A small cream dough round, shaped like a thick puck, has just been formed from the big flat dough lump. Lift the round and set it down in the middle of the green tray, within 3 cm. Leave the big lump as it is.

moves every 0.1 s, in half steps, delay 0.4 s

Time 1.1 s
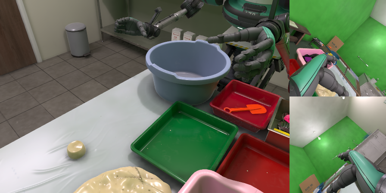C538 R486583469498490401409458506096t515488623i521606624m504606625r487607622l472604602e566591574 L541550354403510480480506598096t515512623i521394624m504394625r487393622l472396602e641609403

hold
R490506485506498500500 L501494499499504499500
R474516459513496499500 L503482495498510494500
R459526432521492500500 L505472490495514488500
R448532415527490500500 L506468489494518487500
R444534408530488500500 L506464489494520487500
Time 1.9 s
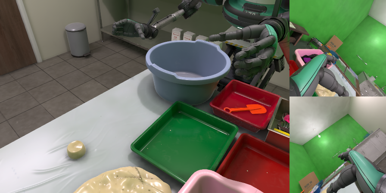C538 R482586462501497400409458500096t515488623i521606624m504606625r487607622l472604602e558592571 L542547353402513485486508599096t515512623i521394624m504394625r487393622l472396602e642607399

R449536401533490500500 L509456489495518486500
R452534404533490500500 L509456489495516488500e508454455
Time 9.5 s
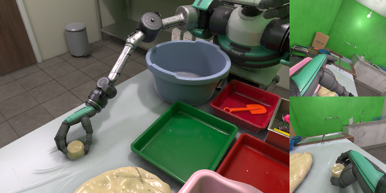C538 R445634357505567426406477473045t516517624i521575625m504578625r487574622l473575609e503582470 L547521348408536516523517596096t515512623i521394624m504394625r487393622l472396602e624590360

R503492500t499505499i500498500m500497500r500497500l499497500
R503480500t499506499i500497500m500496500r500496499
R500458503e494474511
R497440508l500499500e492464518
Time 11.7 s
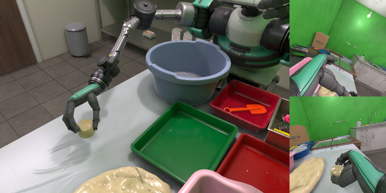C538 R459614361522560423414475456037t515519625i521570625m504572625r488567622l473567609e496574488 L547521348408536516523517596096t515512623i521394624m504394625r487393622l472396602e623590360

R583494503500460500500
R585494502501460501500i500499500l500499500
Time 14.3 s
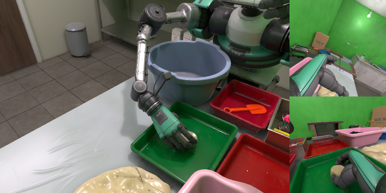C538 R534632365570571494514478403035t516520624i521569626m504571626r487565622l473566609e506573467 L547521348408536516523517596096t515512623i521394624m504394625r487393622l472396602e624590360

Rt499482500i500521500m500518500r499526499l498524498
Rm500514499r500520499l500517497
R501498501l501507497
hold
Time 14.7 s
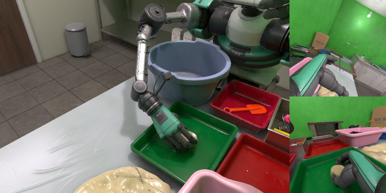C538 R534633365570571494514478403038t516519624i521571626m504572625r487566622l473569610e506573467 L547522348408536516523517596096t515512623i521394624m504394625r487393622l472396602e624590360

hold
R496488501
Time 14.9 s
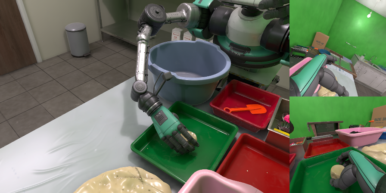C538 R534633365570571494514478403064t515507625i521586626m504586626r487583623l471587610e506573467 L547522348408536516523517596096t515512623i521394624m504394625r487393622l472396602e624590360

R487470501
R470446503
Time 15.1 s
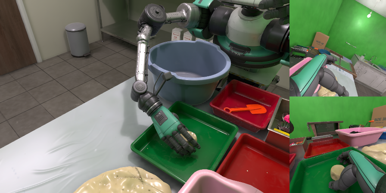C538 R534633366570571494514478403076t515501624i521592626m504592625r487592622l473592608e506573467 L547521348408536516523517596096t515512623i521394624m504394625r487393622l472396602e623590360

R450426504e495480512
R432416507e497482511
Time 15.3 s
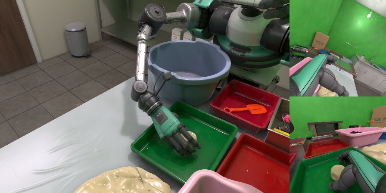C538 R534633366570571494514478403076t515501624i521592626m504593625r487592622l473591609e506572467 L547521348408536516523517596096t515512623i521394624m504394625r487393622l472396602e623590360

R420416510e500486500
R434434508e505490493
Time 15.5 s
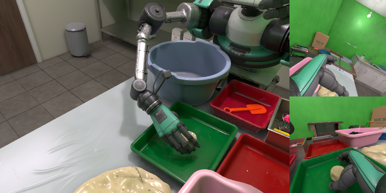C538 R533630366570571494514478403076t515501624i521592626m504593625r487593622l473591609e506571467 L547522348408536516523517596096t515512623i521394624m504394625r487393622l472396602e623590360

R466468504500498500500e506498495
hold
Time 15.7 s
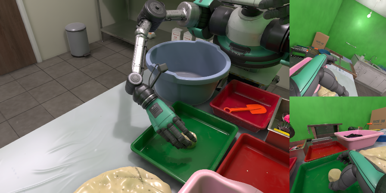C538 R528623366570571494514478403076t515501624i521592626m504593625r487593622l473591609e506569469 L547521348408536516523517596096t515512623i521394624m504394625r487393622l472396602e623590360

hold
hold
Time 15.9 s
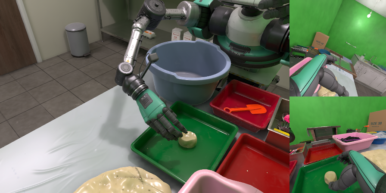C538 R520615367570571494514478403076t515501624i521592626m504593625r487593622l473590609e506567469 L547521348408536516523517596096t515512623i521394624m504394625r487393622l472396602e624590360

hold
hold
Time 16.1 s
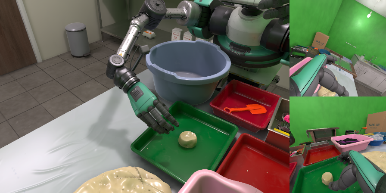C538 R516610367570571494514478403076t515501624i521592626m504593625r487593622l473590609e506567469 L547521348408536516523517596096t515512623i521394624m504394625r487393622l472396602e624590360

hold
R499500501
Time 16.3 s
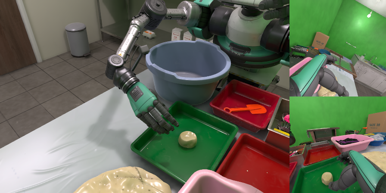C538 R516611367570571495515478403076t515501624i521592626m504593625r487593622l473590609e506567468 L547522348408536516523517596096t515512623i521394624m504394625r487393622l472396602e624590360

hold
hold
hold
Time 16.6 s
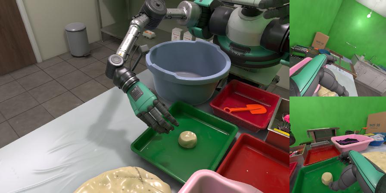C538 R516611367570571495515478404076t515501624i521592626m504593625r487593622l473590609e506567468 L547521348408536516523517596096t515512623i521394624m504394625r487393622l472396602e623590360

hold
hold
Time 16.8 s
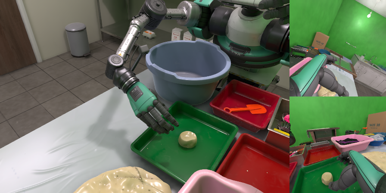C538 R516611367570571495515478404076t515501624i521592626m504593625r487593622l473590609e506567468 L547522348408536516523517596096t515512623i521394624m504394625r487393622l472396602e623590360

hold
hold
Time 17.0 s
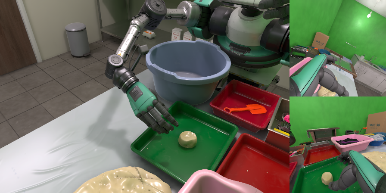C538 R516611367570571495515478404076t515501624i521592626m504593625r487593622l473590609e506567468 L547521348408536516523517596096t515512623i521394624m504394625r487393622l472396602e623590360

hold
hold
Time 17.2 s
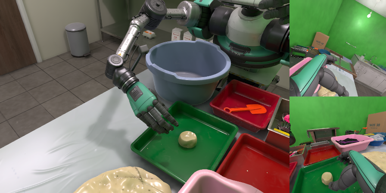C538 R516611367570571495515478404076t515501624i521592626m504593625r487593622l473590609e506567468 L547521348408536516523517596096t515512623i521394624m504394625r487393622l472396602e624590360

hold
hold
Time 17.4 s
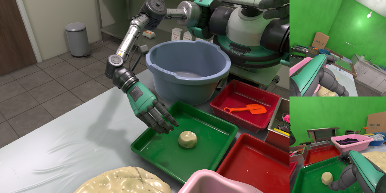C538 R516611367570571495515478404076t515501624i521592626m504593625r487593622l473590609e506567468 L547521348408536516523517596096t515512623i521394624m504394625r487393622l472396602e623590360

hold
hold
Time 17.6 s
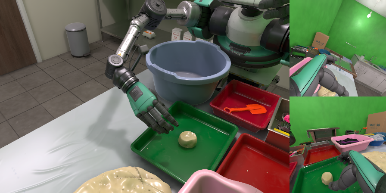C538 R516611367570571495515478404076t515501624i521592626m504593625r487593622l473590609e506567468 L547521348408536516523517596096t515512623i521394624m504394625r487393622l472396602e624590360

done
